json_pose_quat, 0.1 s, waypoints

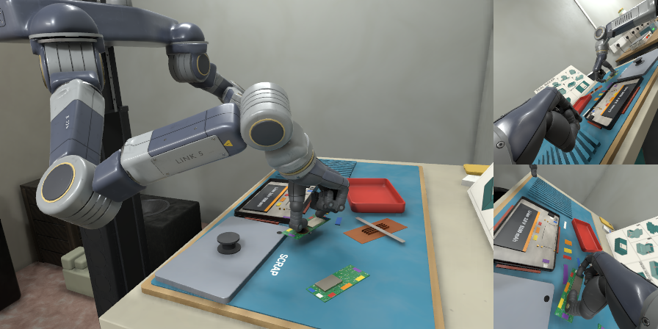R 559 -189 872, 1 3 -100, 41 91 3, 18, tips 17 24 107, 17 68 108, 6 45 63, -10 42 56, -22 42 51. L 404 87 925, 50 -35 -79, -64 45 -61, 0, tips 21 -44 80, 17 -47 124, 6 -44 75, -10 -40 66, -22 -39 60. Base. Camera 683 -716 1140, -40 87 -28, 91 40 -5
{"right": {"position": [0.559, -0.189, 0.872], "rotation": [0.000, 0.208, 0.978, 0.018], "gripper": 0.018, "thumb": [0.017, 0.024, 0.107], "index": [0.017, 0.068, 0.108], "middle": [0.006, 0.045, 0.063], "ring": [-0.010, 0.042, 0.056], "little": [-0.022, 0.042, 0.051]}, "left": {"position": [0.404, 0.087, 0.925], "rotation": [0.150, -0.436, 0.839, -0.288], "gripper": 0.000, "thumb": [0.021, -0.044, 0.080], "index": [0.017, -0.047, 0.124], "middle": [0.006, -0.044, 0.075], "ring": [-0.010, -0.040, 0.066], "little": [-0.022, -0.039, 0.060]}, "base": [0.000, 0.000, 0.000]}

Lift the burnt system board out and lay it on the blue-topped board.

{"right": {"position": [0.574, -0.224, 0.861], "rotation": [0.003, 0.251, 0.968, 0.017], "gripper": 0.003, "thumb": [0.018, 0.036, 0.103], "index": [0.019, 0.055, 0.103], "little": [-0.021, 0.041, 0.051]}, "left": {"thumb": [0.021, -0.045, 0.080], "index": [0.017, -0.048, 0.124], "middle": [0.006, -0.043, 0.075], "ring": [-0.010, -0.041, 0.067]}}
